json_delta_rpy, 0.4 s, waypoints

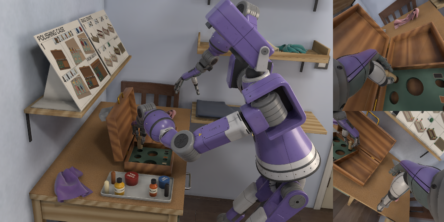R 310 -454 232, 0 0 -100, 100 0 0, 96, tips 15 -12 123, 21 106 124, 4 106 125, -13 107 122. L 522 -161 77, 0 0 -100, -46 89 0, 16, tips 15 -30 125, 24 -58 125, 6 -64 125, -10 -43 56. Base. Camera 367 1209 826, 3 -92 -39, -100 -5 5

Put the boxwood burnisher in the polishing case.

{"left": {"position": {"x": 0.2, "y": -1.5, "z": -10.2}, "grip": 0.02, "thumb": {"thumb_x": -0.4, "thumb_y": -9.3, "thumb_z": -2.2}, "index": {"index_x": -0.5, "index_y": 2.4, "index_z": -0.8}, "middle": {"middle_x": -0.1, "middle_y": 6.7, "middle_z": -2.7}, "ring": {"ring_x": 0.0, "ring_y": 0.0, "ring_z": -0.1}}, "base": {"forward": 0.2, "left": -0.1, "turn_left": 0.0}}
